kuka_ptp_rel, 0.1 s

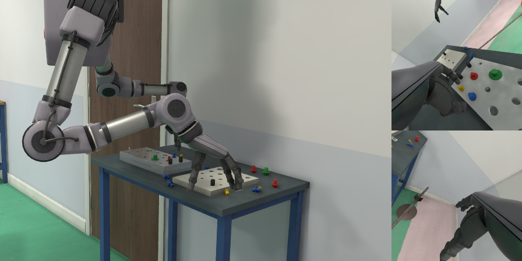R joints -25 12 134 0 -72 0, 335 -327 158, 1 -19 -98, 100 8 -1, 96, tips 15 -12 123, 26 105 124, 5 106 125, -16 106 122, -40 102 103. L joints 3 45 84 81 -88 -88, 378 461 88, -2 1 -100, -14 99 1, 27, tips 15 -20 125, 23 -80 126, 5 -43 74, -11 -40 66, -27 -38 59. Torso joints 614. Base. Camera 64 -1371 500, 20 96 -18, 98 -20 3

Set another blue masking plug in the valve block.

R: PTP_REL {A1 0.03, A2 -0.32, A3 -0.03, A4 -0.12, A5 0.00, A6 -0.22}
L: PTP_REL {A1 2.89, A2 -3.71, A3 -1.56, A4 -4.55, A5 -2.84, A6 -5.67}
L: GRIP(24.7)
